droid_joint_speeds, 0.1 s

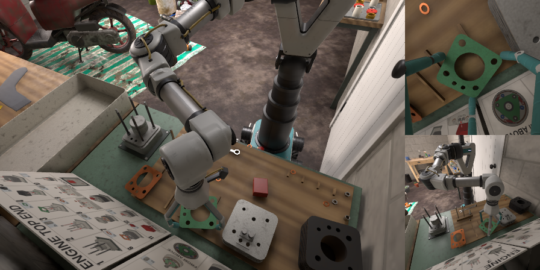R joints 75 36 -77 89 74 -91 36, 658 -187 32, 0 0 -100, 97 26 0, 115, tips 0 -63 199, 56 31 200, -56 32 200. Torso joints 317. Base. Camera 846 -64 662, -57 -25 -78, -32 94 -7

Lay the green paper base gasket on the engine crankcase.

[0.00, 0.01, 0.01, 0.01, 0.00, -0.01, 0.00, 0.43, 0.000, 0.000, 0.000, 0.000, 0.000, 0.000, 0.000, 0.000, 0.000, 0.000, 0.000, 0.000, 0.00]
